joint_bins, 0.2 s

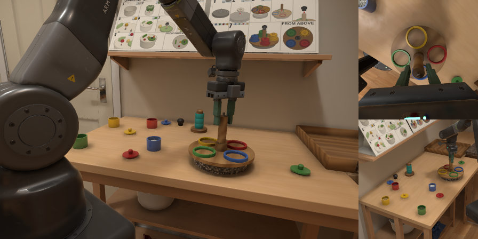R joints 3 36 85 0 59 -70, 550 -90 1003, -1 0 -100, 92 -40 -1, 38. Torso joints 496. Base. Camera -36 -376 1168, 76 60 -25, 62 -78 3

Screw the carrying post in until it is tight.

128 129 127 127 129 48 89 128 128 128 128
